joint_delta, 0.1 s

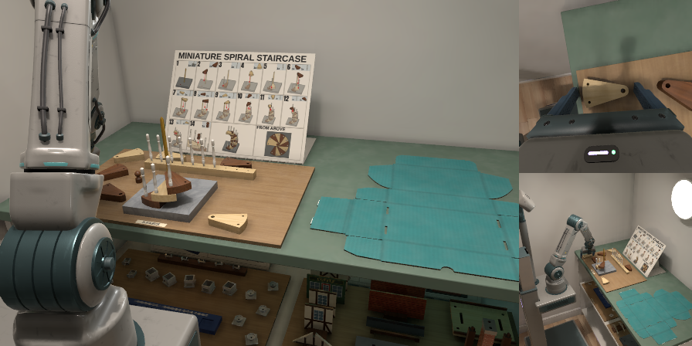R joints -10 28 22 118 23 23 106, 456 296 26, 5 40 -91, 99 -14 -1, 104. Torso joints 471. Camera -319 -363 511, 87 22 -44, 23 -97 -3

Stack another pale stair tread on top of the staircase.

R500502500500500499500460
